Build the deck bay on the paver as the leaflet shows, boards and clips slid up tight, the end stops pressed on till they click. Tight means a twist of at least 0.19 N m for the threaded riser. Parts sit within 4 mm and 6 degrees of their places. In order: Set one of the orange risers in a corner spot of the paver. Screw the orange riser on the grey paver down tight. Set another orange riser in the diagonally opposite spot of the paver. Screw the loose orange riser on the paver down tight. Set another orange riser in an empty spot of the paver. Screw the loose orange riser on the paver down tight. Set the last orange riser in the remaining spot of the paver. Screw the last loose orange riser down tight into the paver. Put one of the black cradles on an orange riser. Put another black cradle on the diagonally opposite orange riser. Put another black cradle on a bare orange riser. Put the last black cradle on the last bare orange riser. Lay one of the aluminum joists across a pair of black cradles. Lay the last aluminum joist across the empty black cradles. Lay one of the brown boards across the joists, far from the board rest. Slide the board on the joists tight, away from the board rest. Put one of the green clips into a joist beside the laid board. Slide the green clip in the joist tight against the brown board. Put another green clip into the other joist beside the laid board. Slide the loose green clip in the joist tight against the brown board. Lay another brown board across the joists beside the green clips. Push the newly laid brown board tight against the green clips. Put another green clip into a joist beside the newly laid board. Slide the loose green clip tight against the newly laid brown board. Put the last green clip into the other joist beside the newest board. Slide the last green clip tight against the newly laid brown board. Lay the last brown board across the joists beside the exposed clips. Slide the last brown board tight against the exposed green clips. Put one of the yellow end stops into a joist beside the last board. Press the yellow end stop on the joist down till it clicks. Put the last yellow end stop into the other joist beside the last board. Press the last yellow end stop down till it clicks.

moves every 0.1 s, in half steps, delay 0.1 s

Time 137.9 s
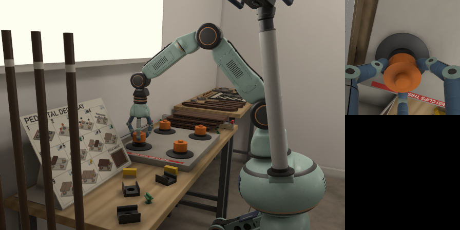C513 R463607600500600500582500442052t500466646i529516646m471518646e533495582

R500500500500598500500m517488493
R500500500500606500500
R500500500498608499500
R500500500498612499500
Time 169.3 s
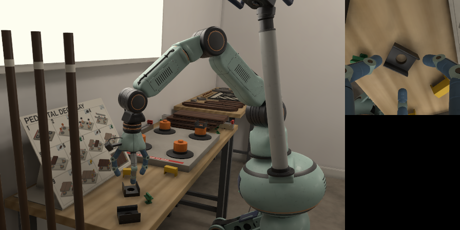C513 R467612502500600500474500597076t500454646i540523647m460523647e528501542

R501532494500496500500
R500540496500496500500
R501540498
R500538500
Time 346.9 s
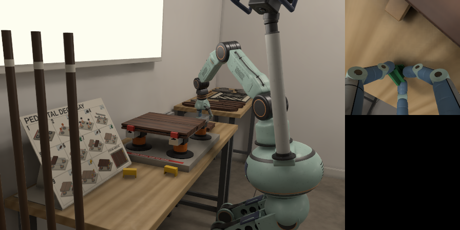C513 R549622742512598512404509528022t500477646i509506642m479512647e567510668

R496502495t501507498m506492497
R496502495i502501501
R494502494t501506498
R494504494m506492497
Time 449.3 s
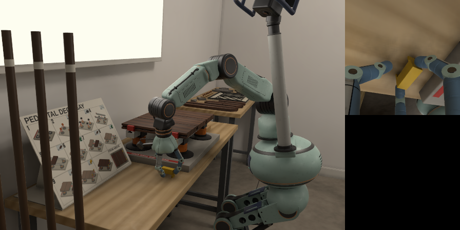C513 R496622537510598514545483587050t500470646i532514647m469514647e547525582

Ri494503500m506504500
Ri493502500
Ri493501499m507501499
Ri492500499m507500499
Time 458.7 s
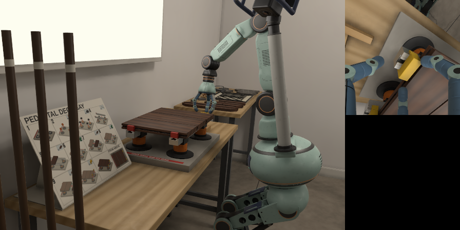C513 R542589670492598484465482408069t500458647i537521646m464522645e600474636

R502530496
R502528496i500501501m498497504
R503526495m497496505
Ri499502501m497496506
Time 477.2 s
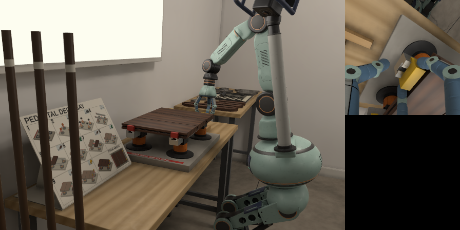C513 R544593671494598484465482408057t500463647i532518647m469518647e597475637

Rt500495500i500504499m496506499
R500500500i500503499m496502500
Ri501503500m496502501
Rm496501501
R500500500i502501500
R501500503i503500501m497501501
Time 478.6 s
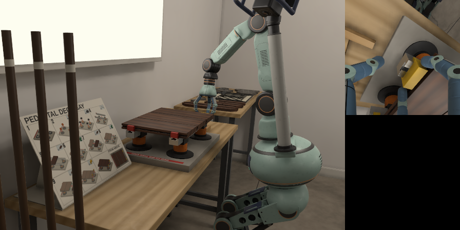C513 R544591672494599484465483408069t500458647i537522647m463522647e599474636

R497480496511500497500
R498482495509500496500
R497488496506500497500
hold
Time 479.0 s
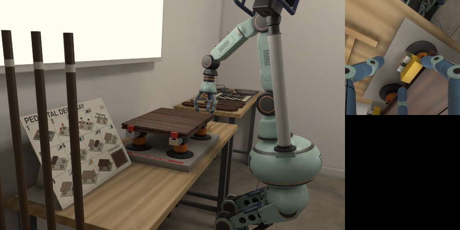C513 R544587671497600491464491407069t500458647i537522647m463522647e602473634

R500500500
hold
R500496500t500498500i501500500m499500500
R502478501
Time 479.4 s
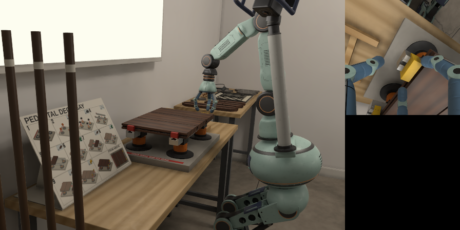C513 R544587671497600492464491407069t500458647i537521647m463521647e602473634

R505456503
R512440507
R520434513
R528428519
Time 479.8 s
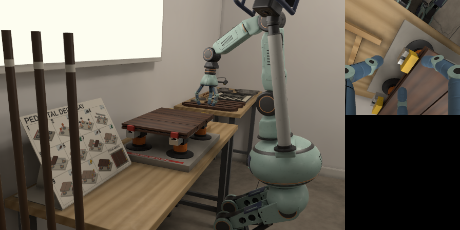C513 R547575673497600492464491407071t500456647i537521647m462521647e609472628

R532428521
R529440518
R520458513
R510478507
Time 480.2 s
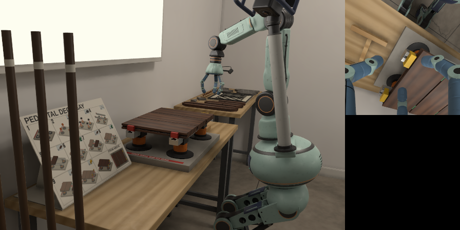C513 R552562677497600492464491407071t500456647i537521647m462521647e613472623

hold
hold
R500500500
hold
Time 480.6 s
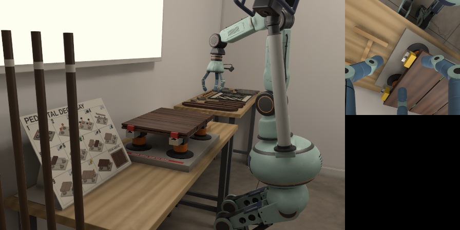C513 R553561677497600492464491407071t500456647i537521647m462521647e613472622

hold
hold
hold
hold
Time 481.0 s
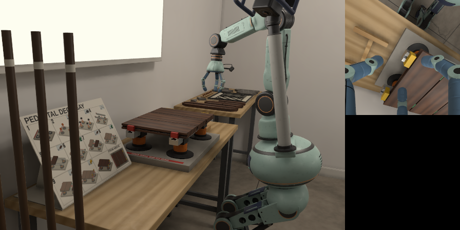C513 R553561677497600492464491407071t500456647i537521647m462521647e613472622

hold
hold
hold
hold
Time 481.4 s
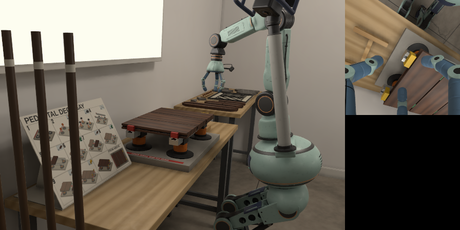C513 R553561677497600492464491407071t500456647i537521647m462521647e613472622

done
